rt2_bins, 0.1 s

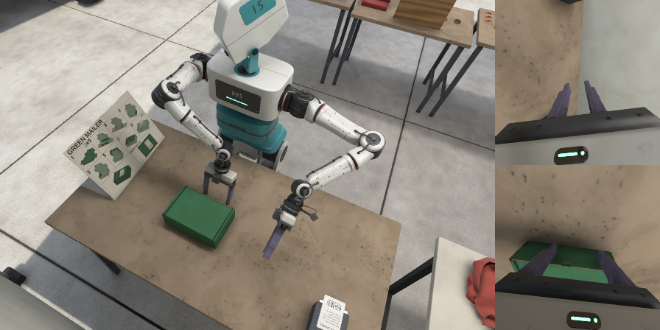R 417 52 53, 31 0 -95, 0 100 0, 104. L 578 367 173, 79 -7 -61, 60 21 77, 36. Base. Camera 981 451 1220, -55 -25 -80, -47 88 4

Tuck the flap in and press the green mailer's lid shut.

0 136 130 128 127 129 121 49 124 148 126 137 115 136 184 128 128 128
